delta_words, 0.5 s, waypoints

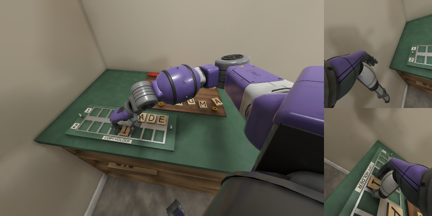R -161 409 253, -1 100 0, -98 -1 18, 38, tips 15 20 124, 24 73 126, 7 73 125, -11 43 56. L -471 199 90, 0 100 0, 64 0 -76, 96, tips 15 12 123, 21 -106 124, 4 -106 125, -13 -107 122. Base. Head -40 47. Camera 447, 0 73 68, 100 0 0

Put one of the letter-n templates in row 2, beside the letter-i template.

R right 34 up 36 away 25 cw 12 open 23t500488500i500513500m500511500r501499505 L right 0 B500500500
